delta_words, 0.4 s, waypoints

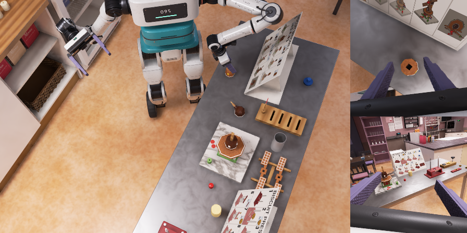R -452 1330 991, 64 16 -75, -76 27 -59, 128. L 188 1645 1172, 40 91 10, 25 0 -97, 71. Base. Camera 1725, -6 88 47, 100 7 0

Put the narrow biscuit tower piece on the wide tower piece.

R right 0 L right 2 down 4 away 1 cw 1 B500500500
